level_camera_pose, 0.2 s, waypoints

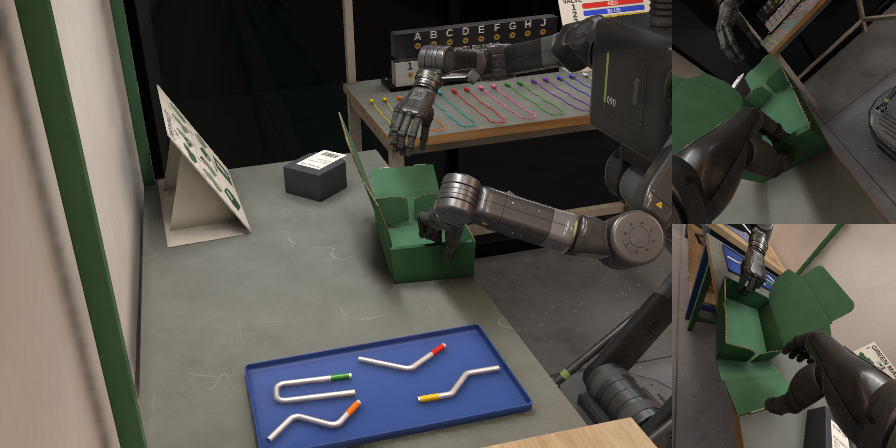R 145 641 1691, -15 98 -16, -47 -21 -86, 76, tips 15 1 124, 21 92 126, 4 92 125, -13 93 121, -28 93 108. L 172 739 1354, -4 99 14, 12 15 -98, 3, tips 15 -35 124, 24 -52 126, 5 -54 125, -10 -43 56, -22 -41 51. Base. Camera 1646, -3 44 90, 100 6 0
R536660673485598484453479414076t500500500i500500500m500500500r500500500l500500500 L543685589496599514512515402003t500500500i500500500m500500500r500500500l500500500 B500500500

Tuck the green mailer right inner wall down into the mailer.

R538661684485597479444474422076m500501500l500501499 L544689589498599514512514402000t504473488i496515493m500512494l501501501
